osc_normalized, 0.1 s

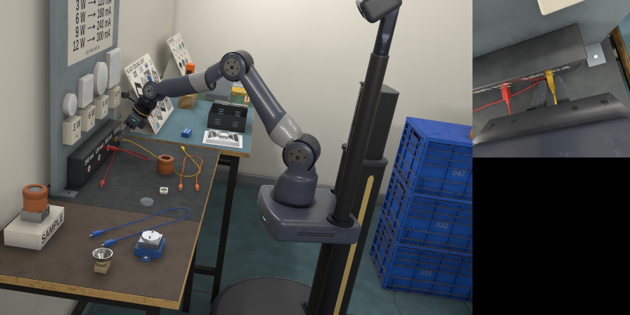R 668 -303 56, 49 -10 -87, -21 -98 0, 18. Base. Camera 595 1465 704, -19 -91 -36, -98 16 13

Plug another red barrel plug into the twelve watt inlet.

[-0.042, 0.020, 0.058, 0.000, 0.001, 0.014, 0.21, 0.000, 0.000, 0.000]
